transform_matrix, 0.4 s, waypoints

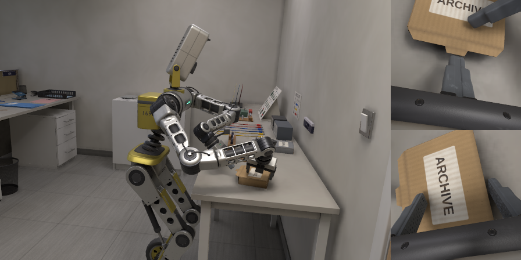R 483 -204 843, -4 64 -76, 98 -13 -16, 90. L 358 -167 850, 70 -9 -71, -13 -99 0, 0. Base. Camera 434 -1577 1337, -17 96 -23, 98 19 5
right matrix: 0.199 0.979 -0.037 0.483 0.754 -0.129 0.645 -0.204 0.626 -0.156 -0.764 0.843; gripper: 0.090
left matrix: 0.700 -0.132 0.702 0.358 -0.095 -0.991 -0.091 -0.167 0.708 -0.002 -0.706 0.850; gripper: 0.000
base: 0.000 0.000 0.000

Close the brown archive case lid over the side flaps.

right matrix: 0.197 0.980 -0.038 0.483 0.758 -0.127 0.640 -0.204 0.622 -0.155 -0.767 0.839
left matrix: 0.700 -0.132 0.702 0.368 -0.095 -0.991 -0.091 -0.167 0.708 -0.003 -0.706 0.845
